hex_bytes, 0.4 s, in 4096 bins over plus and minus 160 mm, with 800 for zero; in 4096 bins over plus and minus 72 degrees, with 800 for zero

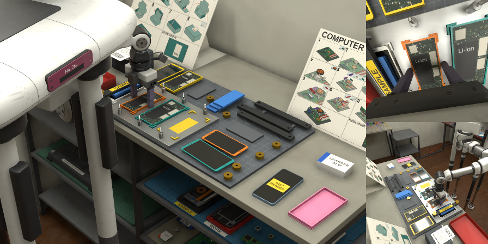R -152 1044 1765, 0 100 0, 70 0 -72, 73. Base. Camera 1929, -1 54 84, 100 2 0

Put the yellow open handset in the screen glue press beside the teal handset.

8077F574180080080056A800800800
